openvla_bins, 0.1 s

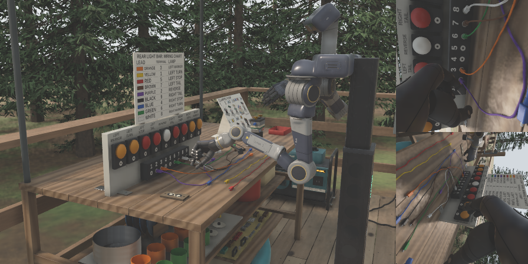R 408 -169 2154, -63 62 46, -46 18 -87, 96, tips 15 -12 123, 21 106 124, 4 106 125, -13 107 122, -28 104 102. L -12 143 1654, -61 77 -18, 56 27 -78, 12, tips 15 -28 124, 15 -66 125, 7 -44 74, -10 -40 66, -21 -39 59. Base. Camera 556, 0 -98 -20

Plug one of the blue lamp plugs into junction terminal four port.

128 128 128 128 128 128 255 128 128 128 128 128 128 128 128 128 128 128 128 128 128 128 135 129 127 129 111 120 31 128 128 128 128 128 128 128 128 128 128 128 128 128 128 128 128 128 128
